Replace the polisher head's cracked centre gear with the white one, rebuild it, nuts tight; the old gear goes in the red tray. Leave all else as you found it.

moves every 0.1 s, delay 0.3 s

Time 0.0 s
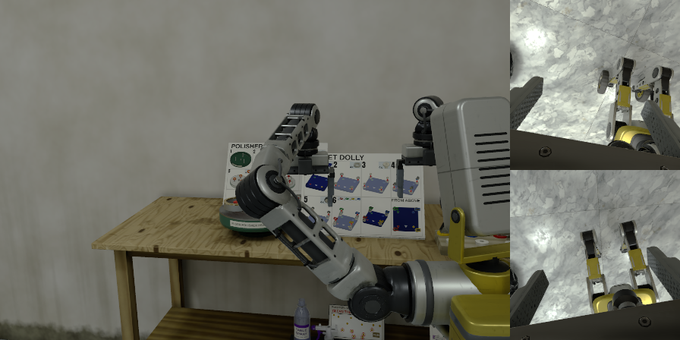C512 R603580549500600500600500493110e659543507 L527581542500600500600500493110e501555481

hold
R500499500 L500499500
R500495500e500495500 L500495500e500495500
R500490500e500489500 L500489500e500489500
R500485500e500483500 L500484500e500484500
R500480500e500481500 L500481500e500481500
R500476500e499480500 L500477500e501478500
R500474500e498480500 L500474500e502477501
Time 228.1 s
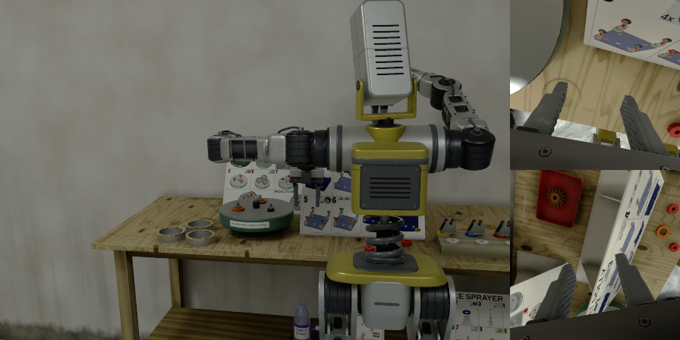C512 R609555691500600500527500404045e644522631 L543615651499600500598501483060e471558630

L546514485e543515526
L546515485e546515522
L546515485e548515518
L547514485e549513515
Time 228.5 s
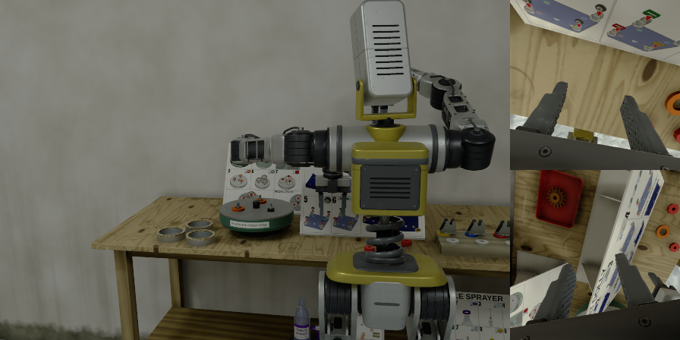C512 R609556691500600500527500404045e644522631 L560620645499600500598501483060e489564645

L546515485500500499500
L543516486
L538517487
L527516491
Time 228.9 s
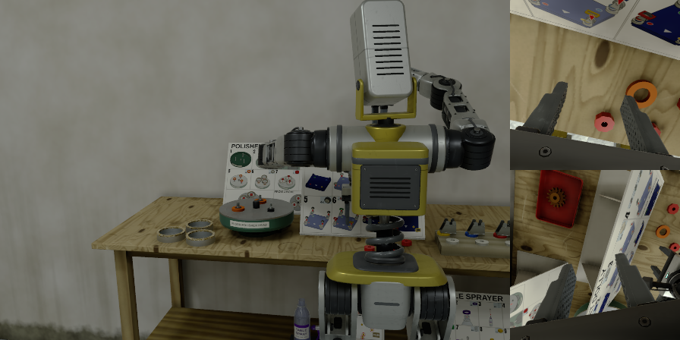C512 R609556691500600500527500404045e645522631 L581627638499600500598501483060e511570653

L516514495
L507508498
L502503499
hold
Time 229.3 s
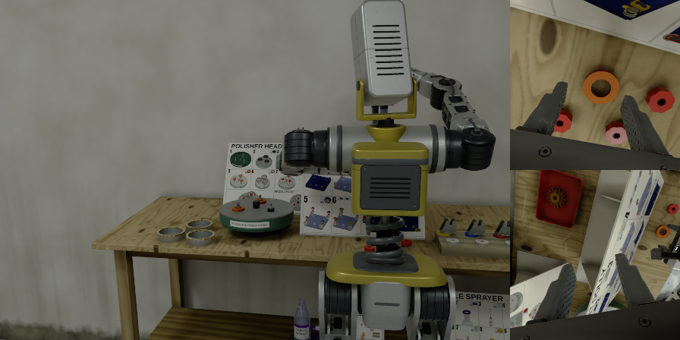C512 R609555691500600500527500404045e644522631 L598635633500600500599500483060e528576654

L500500500
hold
L500503500
L500507500
L500511500
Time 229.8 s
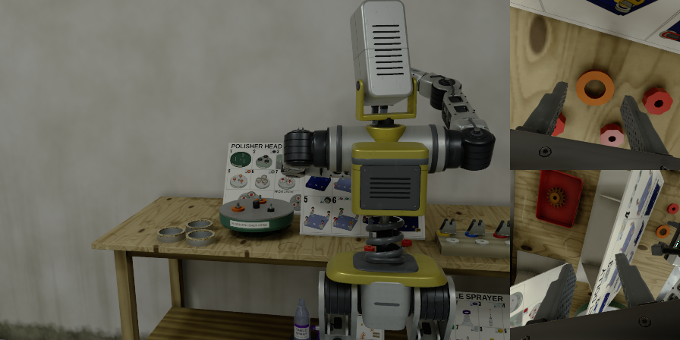C512 R609555691500600500527500404045e644522631 L599636632500600500598500483060e530578653

L500512501
L500510501
L500508500
hold
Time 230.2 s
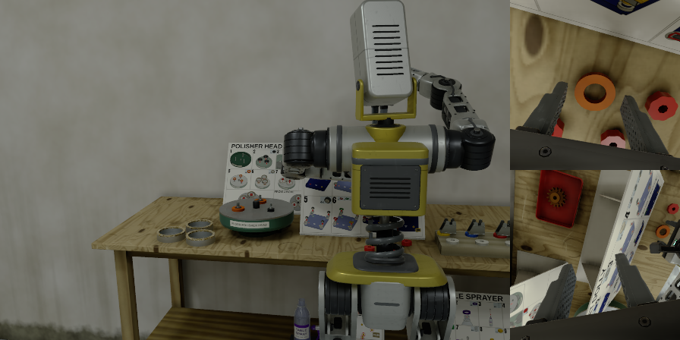C512 R609555691500600500527500404045e644522631 L599640632500600500598500483060e530579653

L500501500
L500500500
hold
L500500500500500500481
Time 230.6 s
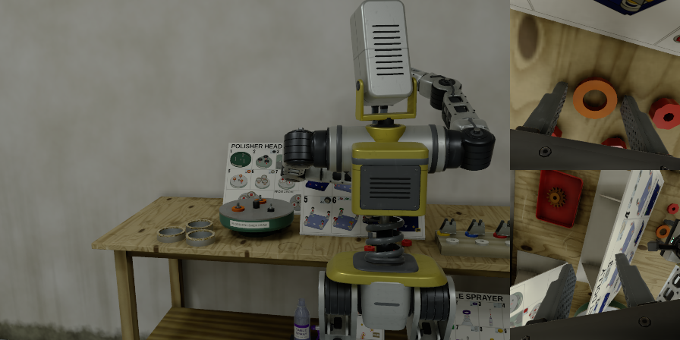C512 R609555691500600500527500404045e644522631 L599643632500600500598500483060e530581652

hold
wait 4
L499495501
L496489502
L487483505
